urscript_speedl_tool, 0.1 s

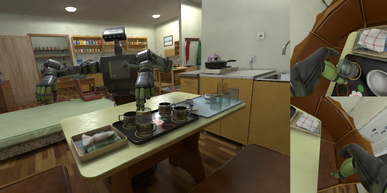R -508 174 779, 1 99 -14, 13 -14 -98, 60, tips 15 10 125, 21 84 125, 4 85 126, -12 84 122, -28 87 109. L -24 185 636, 0 100 0, 13 0 99, 89, tips 15 5 125, 24 -99 126, 6 -99 126, -10 -40 66, -21 -39 59. Base. Camera 328, -2 23 97, 100 7 0

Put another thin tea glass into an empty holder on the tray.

speedl(in_tool([0.000, 0.000, 0.000, 0.00, 0.00, 0.00]), a=5) # right
rq_move(96) # right
set_thumb([0.000, 0.000, 0.000]) # right
set_index([0.000, 0.000, 0.000]) # right
set_middle([0.000, 0.000, 0.000]) # right
set_ring([0.000, 0.000, 0.000]) # right
set_little([0.000, 0.000, 0.000]) # right
speedl(in_tool([-0.003, -0.003, -0.014, 0.00, 0.00, 0.00]), a=5) # left
rq_move(19) # left
set_thumb([0.000, 0.000, 0.000]) # left
set_index([0.000, 0.000, 0.000]) # left
set_middle([0.000, 0.000, 0.000]) # left
set_ring([0.000, 0.000, 0.000]) # left
set_little([0.000, 0.000, 0.000]) # left
set_base([0.000, 0.000, 0.00])
